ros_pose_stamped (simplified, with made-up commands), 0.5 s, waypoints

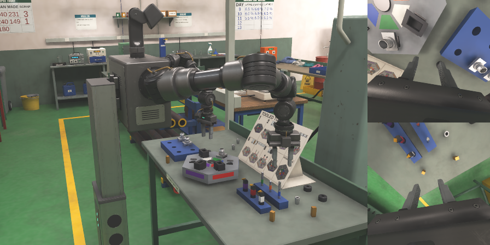R 470 -450 233, 0 0 -100, 92 -38 0, 44. L 469 217 146, 1 -1 -100, -30 95 -1, 48. Base. Camera -315 -1487 751, 34 90 -27, 93 -36 -2
right_pose: {position: {x: 0.4699, y: -0.4499, z: 0.2328}, orientation: {x: 0.831, y: 0.556, z: 0.001, w: 0.000}}
right_gripper: {position: 0.0440}
left_pose: {position: {x: 0.4685, y: 0.2173, z: 0.1465}, orientation: {x: -0.151, y: 0.989, z: -0.004, w: 0.003}}
left_gripper: {position: 0.0482}
base: {forward: 0.0000, left: 0.0000, turn_left: 0.000}

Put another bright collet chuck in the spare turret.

right_pose: {position: {x: 0.4697, y: -0.4503, z: 0.2328}, orientation: {x: 0.831, y: 0.556, z: 0.002, w: 0.000}}
left_pose: {position: {x: 0.4232, y: 0.3994, z: 0.1339}, orientation: {x: 0.006, y: 1.000, z: 0.002, w: 0.001}}
